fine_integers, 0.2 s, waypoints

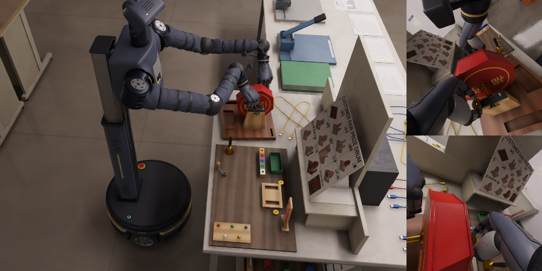R 569 100 176, 0 0 -100, 83 -56 0, 9, tips 16 29 124, 15 62 125, 6 45 63, -10 42 56, -22 42 51. L 617 255 177, -1 0 -100, -22 98 0, 9, tips 15 -29 124, 15 -62 126, 7 -45 63, -10 -42 56, -22 -41 51. Base. Camera 425 -1412 1535, -4 69 -73, 100 8 2
56923,9959,17585,27708,14706,8,943,1550,2871,12432,1545,6167,12536,640,4459,6277,-992,4236,5603,-2166,4151,5131,61661,25451,17672,3504,-31168,-4,941,1524,-2889,12445,1529,-6185,12556,682,-4476,6264,-1031,-4193,5620,-2181,-4138,5092,0,0,0

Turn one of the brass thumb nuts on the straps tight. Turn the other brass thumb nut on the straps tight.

56848,9935,17571,27550,15009,-10,0,1548,2969,12382,1543,6072,12490,635,4467,6278,-1002,4257,5567,-2099,4112,5126,61662,25455,17741,3851,-31129,-6,0,1525,-2987,12394,1533,-6089,12507,675,-4429,6288,-1030,-4199,5619,-2138,-4139,5074,-1,1,0
